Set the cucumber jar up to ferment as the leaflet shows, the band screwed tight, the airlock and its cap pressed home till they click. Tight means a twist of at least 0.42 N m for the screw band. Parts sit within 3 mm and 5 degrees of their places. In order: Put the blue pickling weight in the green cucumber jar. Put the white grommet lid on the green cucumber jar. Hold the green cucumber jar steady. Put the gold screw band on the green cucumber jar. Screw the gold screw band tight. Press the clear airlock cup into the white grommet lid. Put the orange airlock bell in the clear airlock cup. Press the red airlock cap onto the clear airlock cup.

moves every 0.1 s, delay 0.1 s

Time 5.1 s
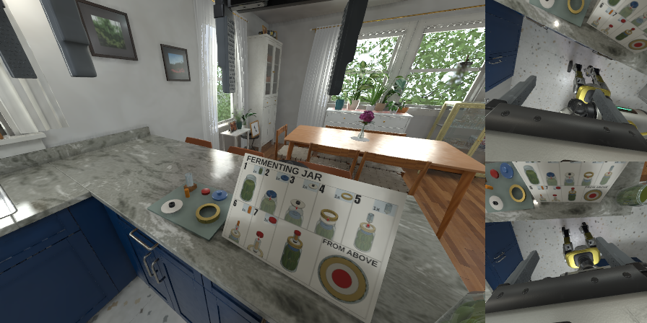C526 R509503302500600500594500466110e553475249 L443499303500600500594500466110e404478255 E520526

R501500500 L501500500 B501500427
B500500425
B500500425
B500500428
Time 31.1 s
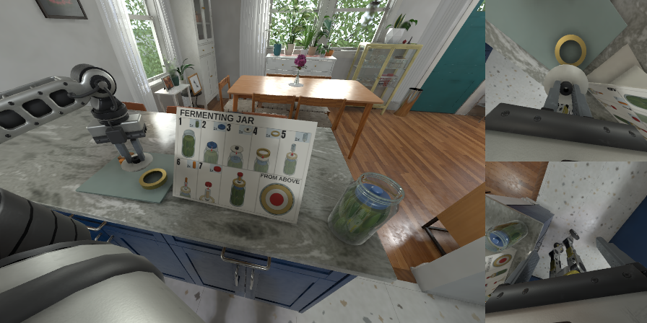C540 R607534248500600500549500413110e614505181 L419578343499600500595501532023e382535283 E531540

L551481490500516500500
L551482491500516500500
L551483491500516499500
L552483490499516499500
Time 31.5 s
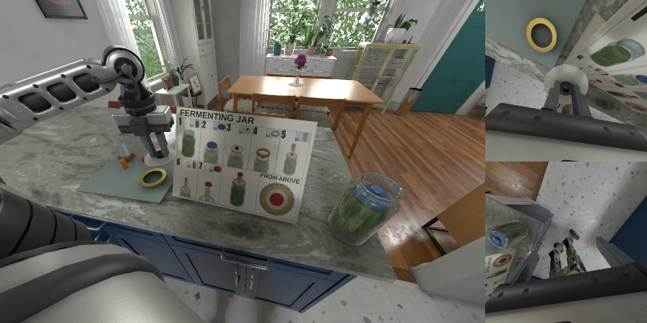C540 R607534248500600500549500413110e614505181 L444569339499600500600501507023e387533295 E531540

L552484490499517500500
L552484491500517500500e531485535
L551485491500517500500
L551485491500517499500
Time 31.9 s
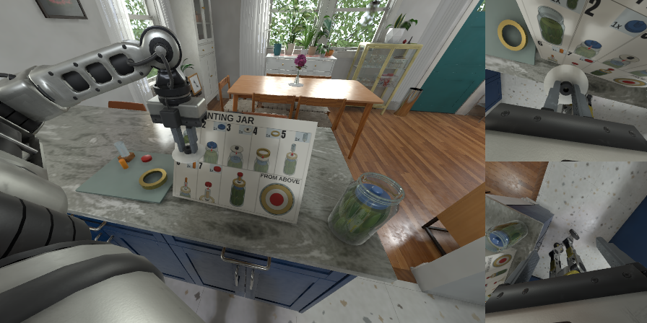C540 R607534248500600500549500413110e614505181 L466562335499600501598501481023e399528311 E531540

L552487490500517499500
L553487491500517500500
L553487491500517500500e547482522
L553488491500517499500
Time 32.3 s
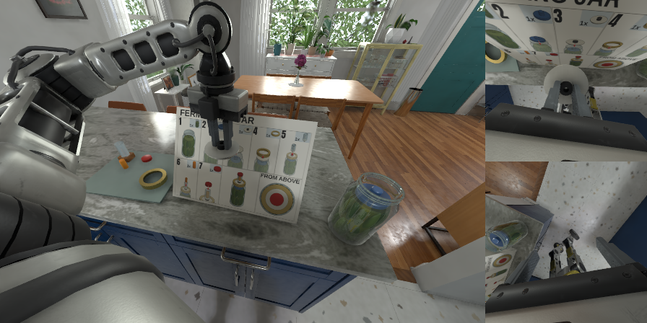C540 R607534248500600500549500413110e614505181 L489556330499600500590501457023e418521324 E531540

L552489491500516499500
L553490491500516500500
L553490491500516500500
L553491491500515499500
